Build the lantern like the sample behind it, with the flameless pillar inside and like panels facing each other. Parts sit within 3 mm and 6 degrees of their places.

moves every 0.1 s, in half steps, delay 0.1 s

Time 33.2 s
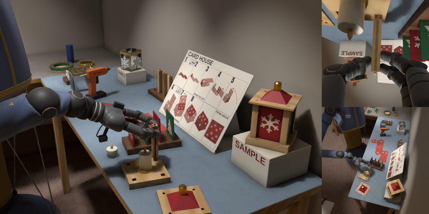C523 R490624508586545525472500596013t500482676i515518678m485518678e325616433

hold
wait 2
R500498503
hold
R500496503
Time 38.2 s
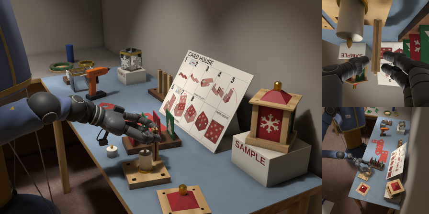C523 R490628508585545526472500596029t500474676i515525678m485525678e324617433

R499494502
R497490500
R495478503
R491464508
R489452525498498499500
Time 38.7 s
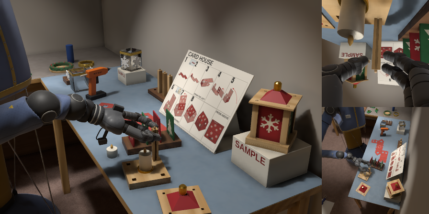C523 R489625508585545526472499596029t500473676i515525678m485525678e325615432

R489444549
R494448577500498500500
R498452602500496500500
R502458619
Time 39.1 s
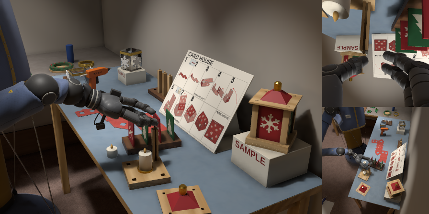C523 R487616517585545526471500596029t500473676i515525678m485525678e331614433

R503462625499496502500
R501470629499496502500
R501476629499496502500e591498545
R501484629500494500500
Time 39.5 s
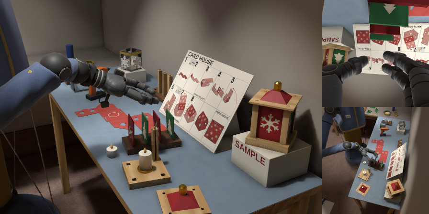C523 R488608546584545529468500595029t500473676i515525678m485525678e355614444

R502488632500494500500
R502496632499496502500
R503496633499496502500
R503498633500496500500
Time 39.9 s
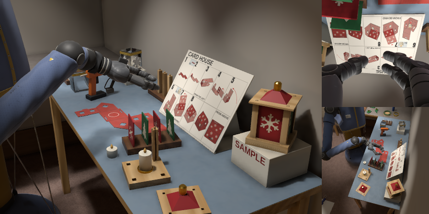C523 R489606573583546531465500594029t500473676i515525678m485525678e374616459

R503498633500496500500
R503498630500496500500
R504496632500496500500
R504500632500496500500e567502591
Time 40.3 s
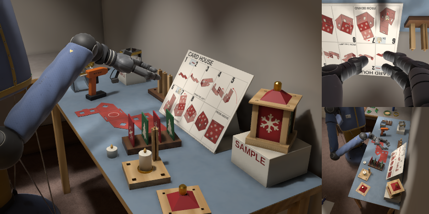C523 R490606598583545534462500593029t500473676i515525678m485525678e387618474

R504504632500496500500
R503510630500496500500
R503518627500496500500
R501526626500496500500
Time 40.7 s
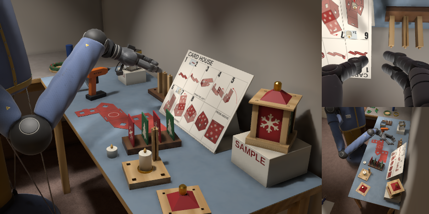C523 R491608625581546536460500592029t500473676i515525678m485525678e401619495

R500534625500496500500e532498570
R501534618500494500500
R501530602
R500524579
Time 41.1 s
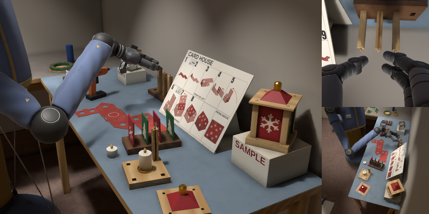C523 R492615654580546538457500590029t500473676i515525678m485525678e410619516

R501516554501498498500
R501508530
R498502511500498500500
hold
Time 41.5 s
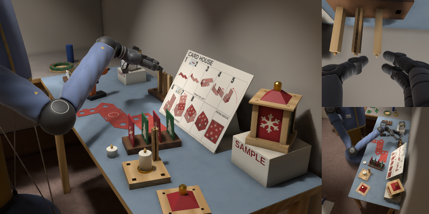C523 R492619665580546539456500590029t500473676i515525678m485525678e412617520

hold
hold
R502504501t500501500i500499500m500499500
R502512501500498500500t500505499i500496499m500496499
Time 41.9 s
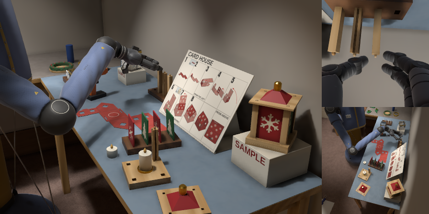C523 R492619665580546539456500590029t500473676i515525678m485525678e412617520

R504522501t500501500i500499500m500498500
R506526502500498500500t500505499i500496499m500495499
R507526504t500501500i500499500m500499500
R507526504t500504499i500496499m500497499
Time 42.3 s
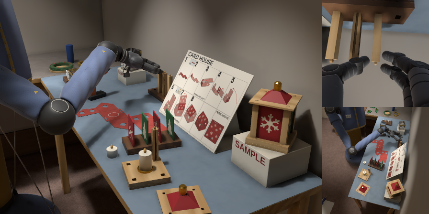C523 R493624665579546540455500589023t500477676i515523678m485522678e412616518

R505520504t500499501i500500501m500501501
R502512504t500498501
R500504503m500502501
hold
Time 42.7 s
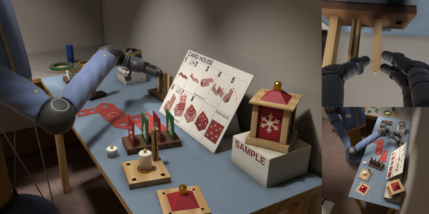C523 R494628666579546540455500589023t500477676i515522678m485522678e412615517

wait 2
Rt500505500i500494500m500494500
hold
Rt500505500i500494500m500494500
Rt500505500i500494500m500494500
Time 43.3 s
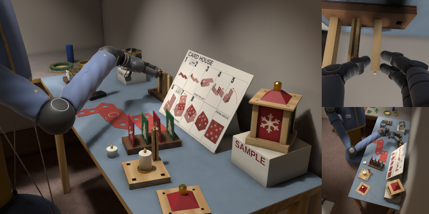C523 R494628666579546540455500589017t500479677i515519679m485519679e412615517

Rt500502499i500497499m500498499
Rt500506497i500495497m500495497
Rt500510495i500492496m500492496
Rt500512496
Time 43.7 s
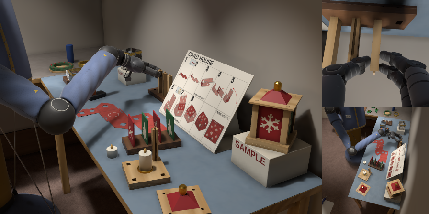C523 R494628666579546540455500589014t500480677i515517678m485517678e412615517

R499496502t500511496i500492497
R499492502
R496480499
R493464496
